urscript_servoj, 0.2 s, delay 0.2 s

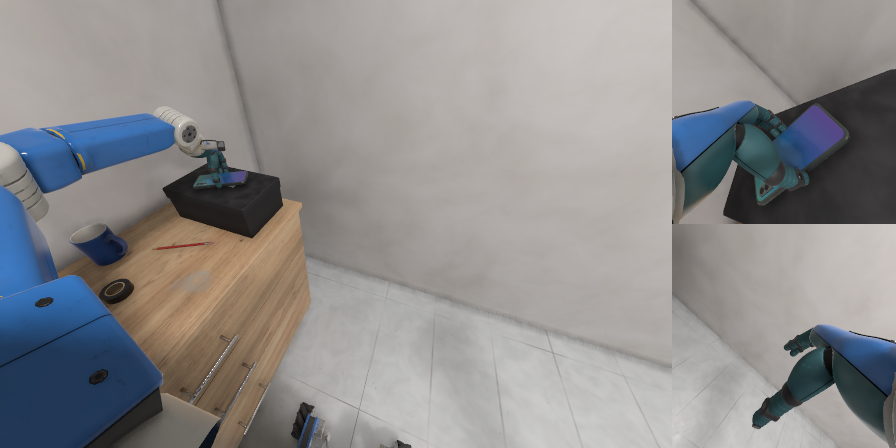R joints 110 116 -81 115 -78 77 -156, 454 -408 1140, 0 0 -100, 100 0 0, 96, tips 15 -12 123, 21 106 124, 4 106 125. L joints 77 88 -84 72 85 -49 35, 645 578 942, 2 0 -100, -89 -45 -2, 72, tips 16 -5 125, 21 -92 126, 4 -93 126. Torso joints 513. Base. Head 17 41. Camera 133 26 1311, 72 22 -66, 30 -96 0
servoj([1.9174, 2.0279, -1.4219, 2.0038, -1.3604, 1.3356, -2.7235]) # right
rq_move(0) # right
set_thumb([0.015, -0.012, 0.123]) # right
set_index([0.021, 0.106, 0.124]) # right
set_middle([0.004, 0.106, 0.125]) # right
servoj([1.3458, 1.5362, -1.4657, 1.2564, 1.4794, -0.8610, 0.6023]) # left
rq_move(64) # left
set_thumb([0.016, -0.005, 0.125]) # left
set_index([0.021, -0.092, 0.126]) # left
set_middle([0.004, -0.093, 0.126]) # left
set_torso([0.513])
set_base([0.000, 0.000, 0.0000])
set_head([0.3004, 0.7194])

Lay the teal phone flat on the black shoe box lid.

servoj([1.9174, 2.0268, -1.4218, 2.0035, -1.3608, 1.3358, -2.7229]) # right
servoj([1.3273, 1.5338, -1.4683, 1.2607, 1.4724, -0.8404, 0.6131]) # left
rq_move(104) # left
set_thumb([0.017, -0.026, 0.124]) # left
set_index([0.020, -0.076, 0.126]) # left
set_middle([0.004, -0.088, 0.126]) # left
set_base([0.000, 0.000, 0.0006])
